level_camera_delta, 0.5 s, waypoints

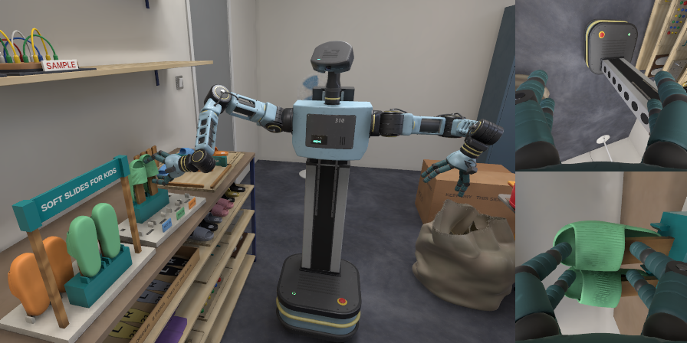R -396 406 1068, -91 25 32, 25 97 -5, 62, tips 19 -39 131, 19 39 131, -19 39 131, -19 -39 131. L 664 456 1007, -32 92 22, -92 -36 16, 112, tips 19 66 131, 19 -66 131, -19 -66 131, -19 66 131. Base. Camera 594, -1 37 93, 100 2 0

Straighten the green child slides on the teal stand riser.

R503500499500501500502t500498500i500502500m500502500r500499500 L500500500500500500500 B500500500
